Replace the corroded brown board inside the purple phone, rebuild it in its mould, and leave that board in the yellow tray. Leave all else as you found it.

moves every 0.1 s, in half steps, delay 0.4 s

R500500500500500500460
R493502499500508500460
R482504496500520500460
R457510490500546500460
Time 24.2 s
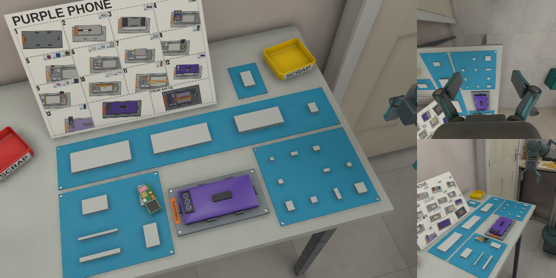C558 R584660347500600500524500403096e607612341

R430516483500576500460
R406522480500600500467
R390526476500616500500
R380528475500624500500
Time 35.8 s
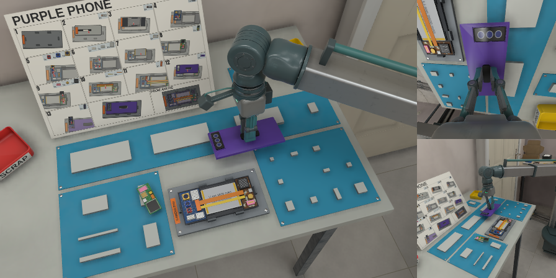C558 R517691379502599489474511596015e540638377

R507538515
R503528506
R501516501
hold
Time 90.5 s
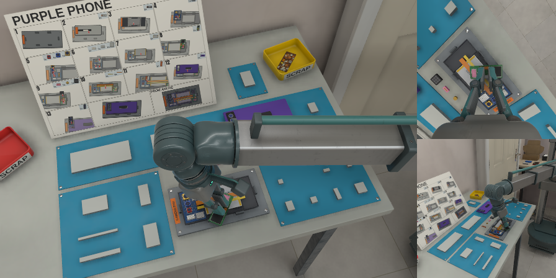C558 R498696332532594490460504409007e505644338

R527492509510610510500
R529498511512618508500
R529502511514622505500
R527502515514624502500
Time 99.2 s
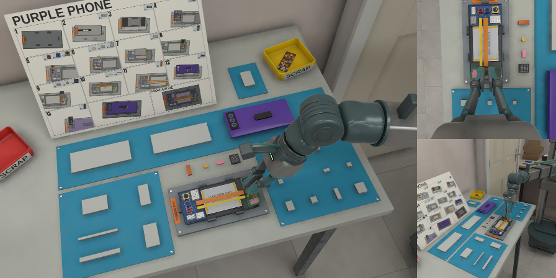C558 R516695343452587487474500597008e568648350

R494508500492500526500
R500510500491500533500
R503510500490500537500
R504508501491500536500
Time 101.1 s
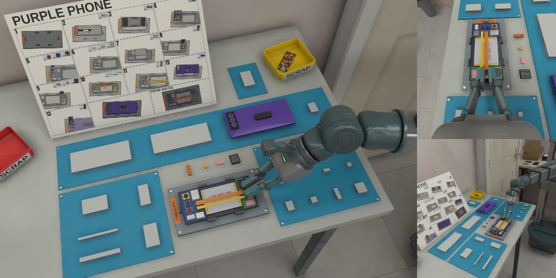C558 R515697342429567481474500596013e581659352

R491480497499500501500
R471480489499500504500
R447486480499502507496
R427494472499502510500
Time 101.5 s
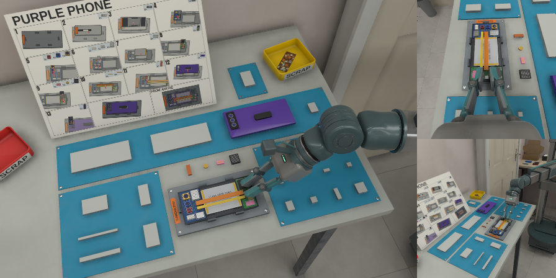C558 R515696342429567481474500596014e581659352

R420500471497504511500
R436508478
R459516486497502506500
R480520492
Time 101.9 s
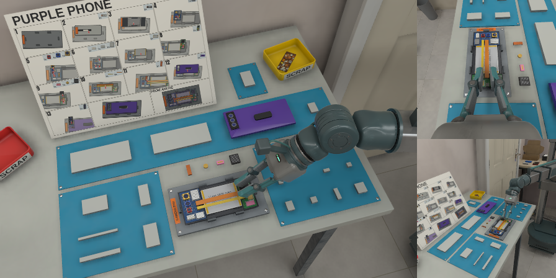C558 R508694340427565481474500597011e575658350

R493518496
R497516497
R499516499
R499520499
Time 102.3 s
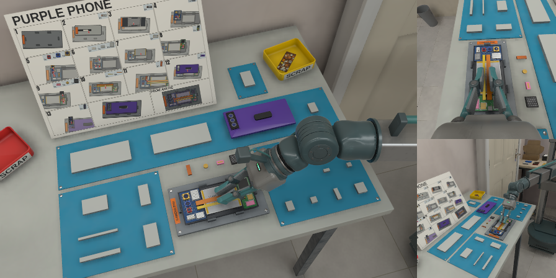C558 R500696337424562481476500597010e568661348

R499524499
hold
hold
hold
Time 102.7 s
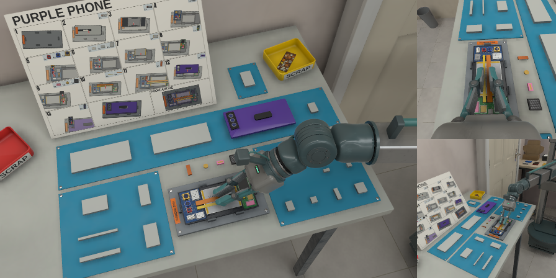C558 R500697337423561481476500597010e568662348

R499516499
R499510499
R499502499
R499496499
R499486501
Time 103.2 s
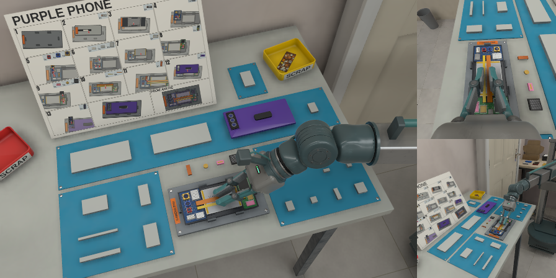C558 R500697337422560481476500597010e569663348

R502478510
R511480535500500503500
R520488563500500503526
R531496595500500506500
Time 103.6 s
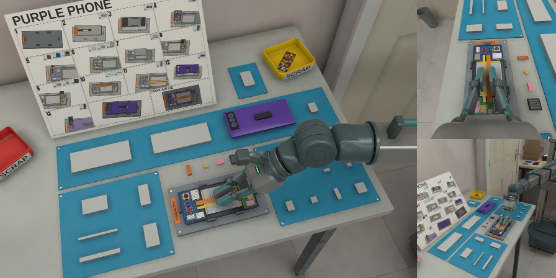C558 R500696337424561481476500597010e568661348

R536498616499500507500
R537502618
R531506604497500506500
R523518572
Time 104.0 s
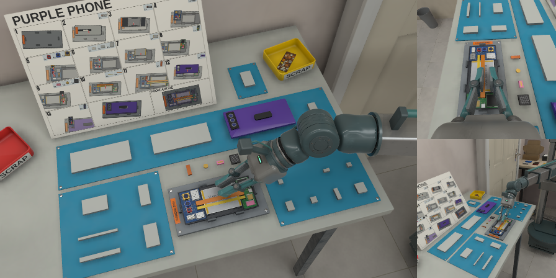C558 R502694345423560481476500597010e571660355

R514526541
R506522520
R502514507
hold
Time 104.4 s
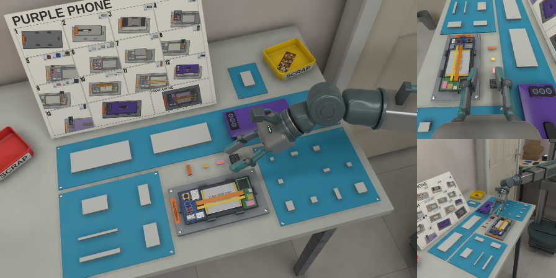C558 R508695362421558480475500597036e577662370

R500502500
hold
hold
R500506500
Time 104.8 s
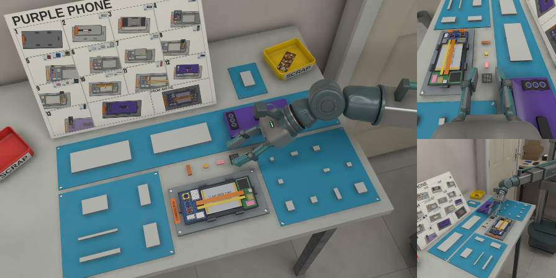C558 R508697364421557480476500597036e578664372

R500512500
R500516500
R500514500
R501512499
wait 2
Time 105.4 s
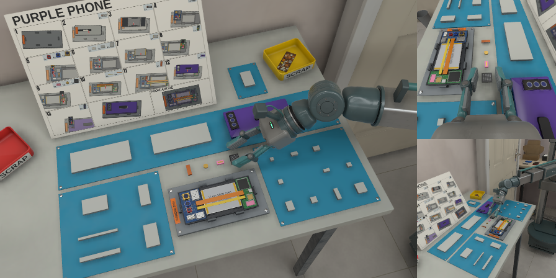C558 R508699364421557480476500597036e578666372

R500502500
R500502500500500500479
hold
hold
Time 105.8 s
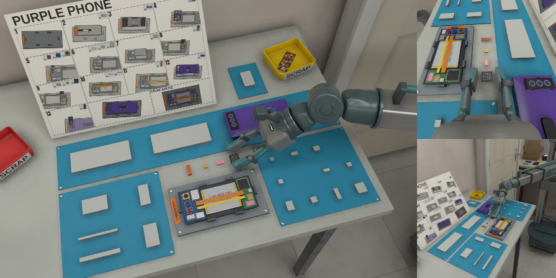C558 R509700364421557480476500597036e578667371

hold
hold
hold
hold
hold
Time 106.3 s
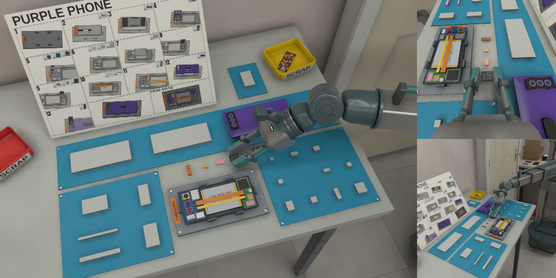C558 R509700364421557480476500597023e578667371

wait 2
R500484500
R501470496
R505460477
R511460453
R518472423
